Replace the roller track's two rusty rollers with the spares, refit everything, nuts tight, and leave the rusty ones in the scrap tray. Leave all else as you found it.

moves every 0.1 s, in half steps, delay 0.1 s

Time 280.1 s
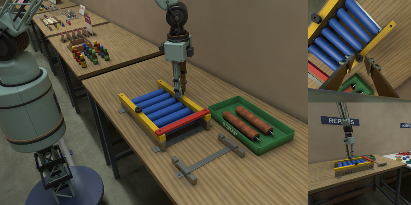C532 R516647511500600500537500593043e448466517

R500500500500538500460
R500500500500568500500
R500500500500580500500
R500500500500580500500
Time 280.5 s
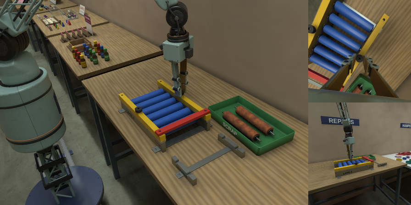C532 R516646511500600500565500576030e448466517

R500500500500580500500
R500500500500580500500
R500500500500580500500
R500500500500578500500
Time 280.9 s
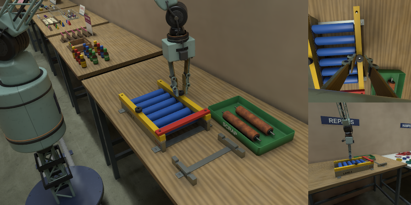C532 R516647511500600500597500524030e448465517

R500500500500578500500
R500500500500580500500
R502500500500580500500
R502500500500578500500
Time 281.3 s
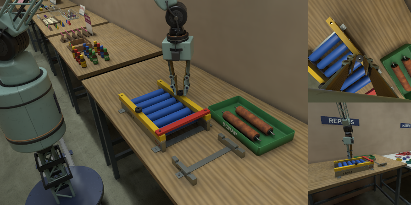C532 R516647511500600500593500465030e448465517

R502500500500580500500
R502500500500580500500
R502500500500580500500
R502500500502580500500
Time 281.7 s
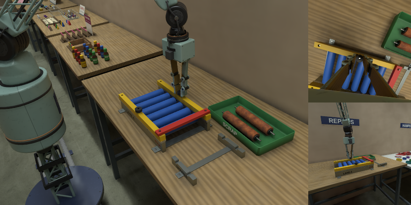C532 R516647511500600500556500417030e448465517

R502500500500578500500
R502500500500578500500
R502500500500580500500
R502500500500580498500
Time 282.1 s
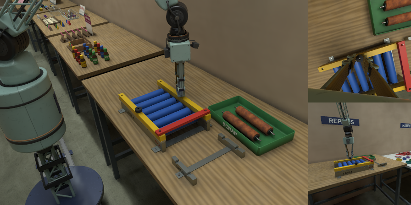C532 R516647511499600500499500400030e448466517

R502500500500580498500
R502500500500578500500
R502500500500580500500
R502500500500580500500
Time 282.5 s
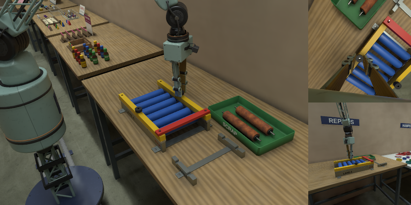C532 R516647511499600500442500419030e448466517

R500500500500578498500
R500500500500578500500
R500500500500580500500
R500500500500580500500
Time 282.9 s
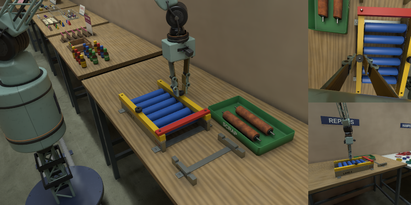C532 R516647511500600500406500466030e448466517

R500500500500580500500
R500500500500580500500
R500500500500578500500
R500500500500578500500
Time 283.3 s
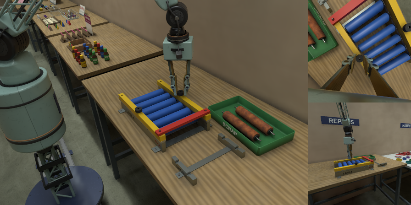C532 R516647511500600500404500527030e448466517

R500500500500580500500
R500500500500580500500
R500500500500578500500
R500500500500578500500
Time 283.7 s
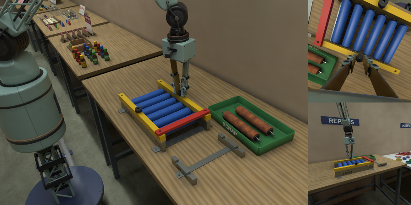C532 R516647511500600500436500577030e448466517

R500500500500580500500
R500500500500564500500
R500500500500532500500
hold
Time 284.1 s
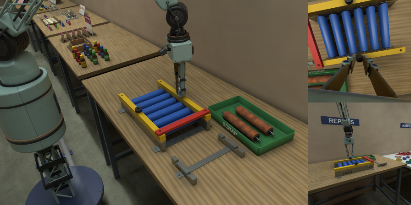C532 R516647511500600500482500598030e448466517

hold
R500500500500498500512
R500500500500490500500
R500500500500464500500
R500500500500436500500
